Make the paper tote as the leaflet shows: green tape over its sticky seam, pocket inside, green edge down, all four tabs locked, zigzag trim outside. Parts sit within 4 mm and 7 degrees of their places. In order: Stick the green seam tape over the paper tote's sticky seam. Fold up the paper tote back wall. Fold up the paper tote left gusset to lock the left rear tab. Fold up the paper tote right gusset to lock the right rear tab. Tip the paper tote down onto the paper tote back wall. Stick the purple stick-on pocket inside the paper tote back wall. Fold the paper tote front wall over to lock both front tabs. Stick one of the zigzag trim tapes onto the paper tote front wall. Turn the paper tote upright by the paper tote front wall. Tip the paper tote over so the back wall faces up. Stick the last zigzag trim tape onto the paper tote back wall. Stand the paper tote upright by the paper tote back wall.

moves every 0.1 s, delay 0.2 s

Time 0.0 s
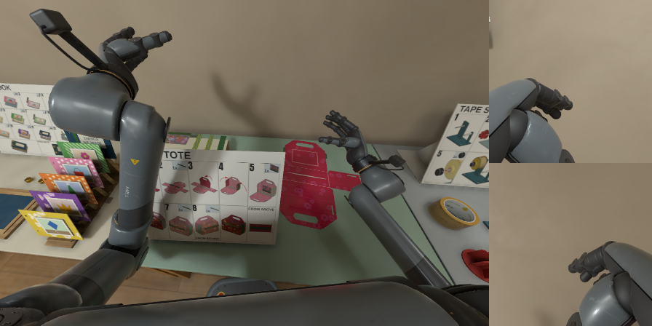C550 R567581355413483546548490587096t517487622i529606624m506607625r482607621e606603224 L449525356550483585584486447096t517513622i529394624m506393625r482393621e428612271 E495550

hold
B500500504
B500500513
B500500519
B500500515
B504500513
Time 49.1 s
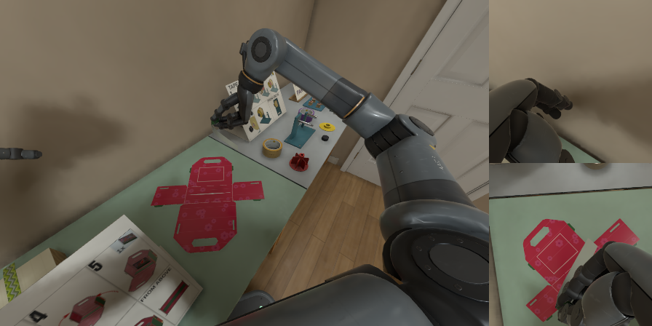C546 R480566360410543490541590516000t516540623i524553624m506553625r486543556e583556320 L388555303509572569597477511096t517513622i529394623m506393625r484410623e380540193 E484546

hold
hold
Lr500500496
hold
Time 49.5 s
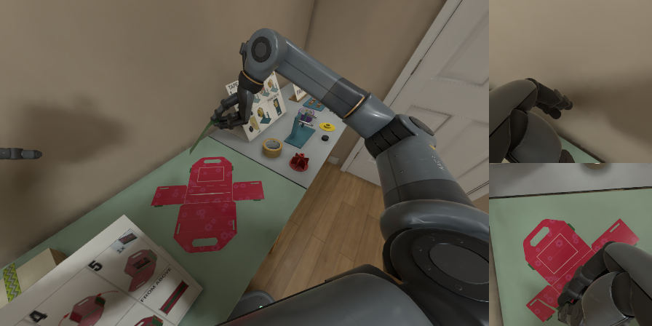C546 R480566360410543490541590516000t516540623i524553624m506553624r486543556e583556320 L388555303509572569597477511096t517513622i529394623m506393625r487460569e380540193 E484546

hold
L501501501500500499500
L502503502500501498500
L503505503500501497500e499502503
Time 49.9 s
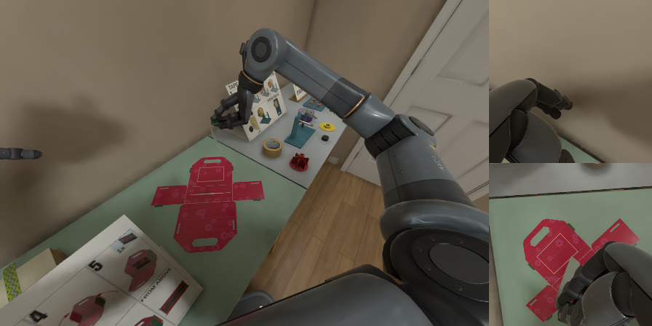C546 R480566360410543490541590516000t516540623i524553624m506553624r486543556e583556320 L388555303509572569597477511096t517513622i529394623m506393625r487460567e380540193 E484546

L504506504500501497500e498504505
L505507505500501496500e498503504
L506508506499502495500e497505506
L508508508499502494500e496504506
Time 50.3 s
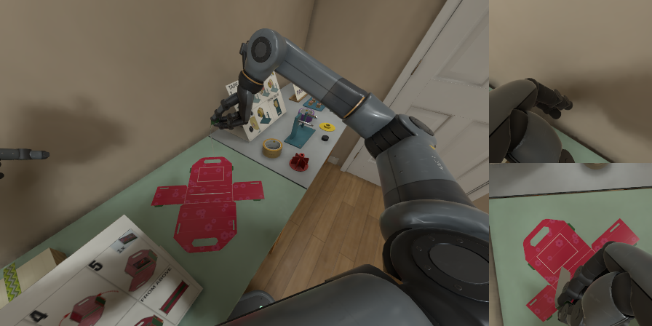C546 R480566360410543490541590516000t516540623i524553624m506553624r486543556e583556320 L390557305513571569596473510096t517513622i529394623m506393625r487460567e380541194 E484546

L509510509500502493500e497504507
L509511509500502493500e497505508
L511511509499503492500e497504510
L512511510499503492500e497502510
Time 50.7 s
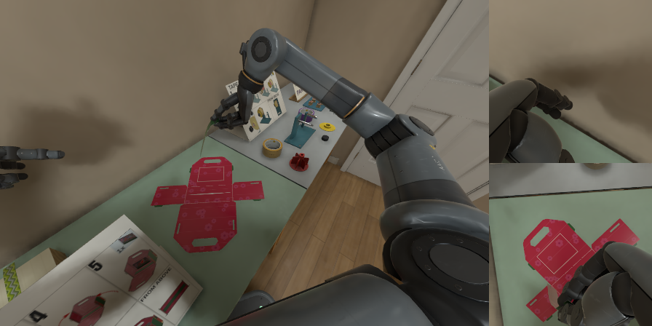C546 R480566360410543490541590516000t516540623i524553624m506553624r486543556e583556320 L393562308522570568593464507096t517513622i529394623m506393625r487460567e378542197 E484546

L513512511499503492500e496505511
L513512511499503491500e497504512
L514512511499502491500e497503512
L514512511498502491500e497502514
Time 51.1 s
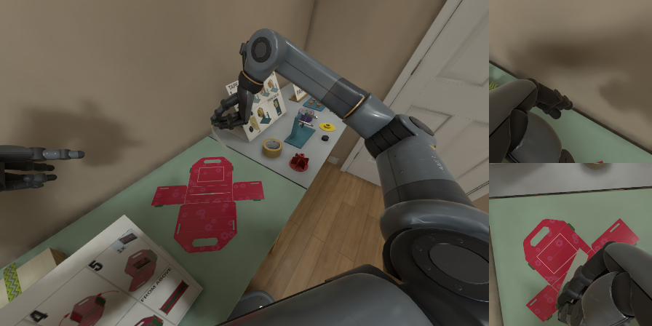C546 R480566360410543490541590516000t516540623i524553624m506553624r486543556e583556320 L399567313534567566588452504096t517513622i529394623m506393625r487460567e377544201 E484546

L515512512498502491500e497501515
L515512511498502491500e498499513
L515511511498502491500e498499513
L514510511497501491500e497499513
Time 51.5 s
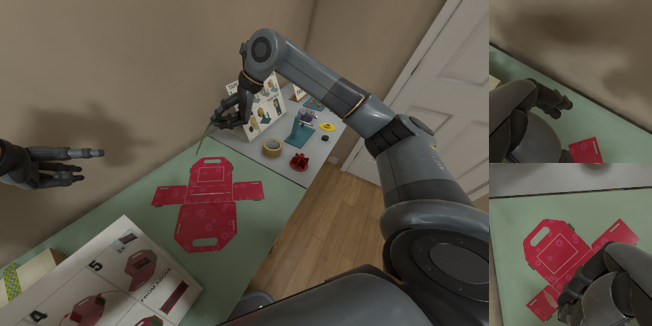C546 R480566360410543490541590516000t516540623i524553624m506553624r486543556e583556320 L406572318545564563581441503096t517513622i529394623m506393625r487460567e375544207 E484546

L513510510497500491500e498498513
L512510510497500491500e499495512
L511509509497500492500e500493512
L510508509497499493500e500492512
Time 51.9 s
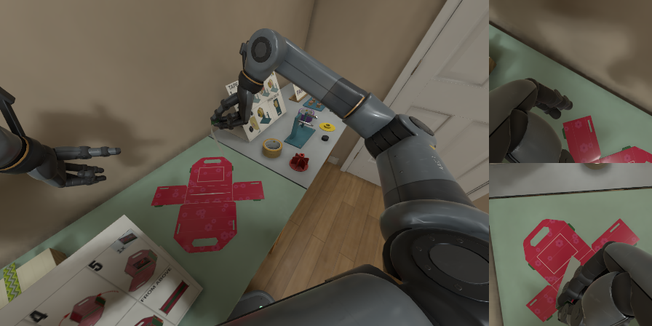C546 R480566360410543490541590516000t516540623i524553624m506553624r486543556e583556320 L412577323554560560572430505096t517513622i529394623m506393625r487460567e374544213 E484546

L508508508497498493500e500493510
L506507507497497493500e501492510
L504507506497497494500e501491508
L502506506497497495500e501491507
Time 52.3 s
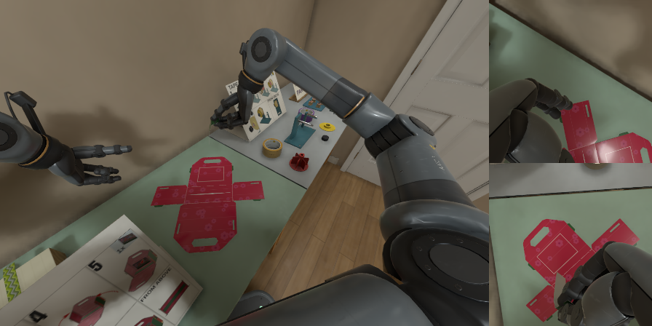C546 R480566360410543490541590516000t516540623i524553624m506553624r486543556e583556320 L417580327559556558563423510096t517513622i529394623m506393625r487460567e374541218 E484546

L501505506497496495500e502490508
L500504505497496495500e502490506
L499503505498495495500e502490504
L498504504498495496500e502491504
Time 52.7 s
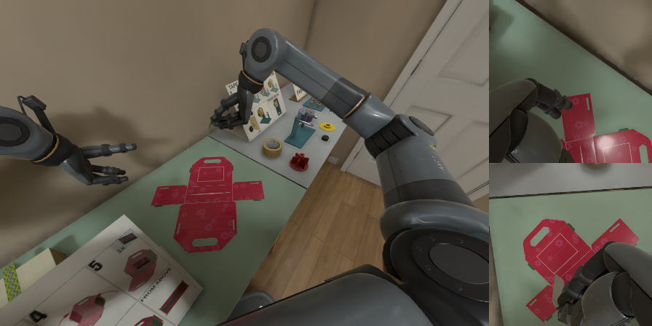C546 R480566360410543490541590516000t516540623i524553624m506553624r486543556e583556320 L418582330561553559556419516096t517513622i529394623m506393625r487460567e375537222 E484546

L496503503498495496500e502492503
L495502503498495496500e502492502
L495502503499495497500e502492501
L495501502499496497500e502493501
